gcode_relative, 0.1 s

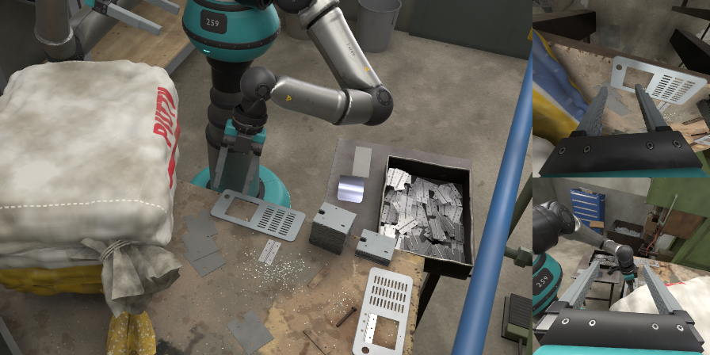R 279 1 369, -11 94 -31, 99 14 7, 80. L 357 166 61, 35 -12 -93, -26 94 -22, 51. Camera 1036 506 859, -65 -25 -71, -38 93 2

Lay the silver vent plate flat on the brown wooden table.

T2 G91 G1 X1.1 Y-2.9 Z-3.5 A2.7 B-1.1 C-3.4 S51.0
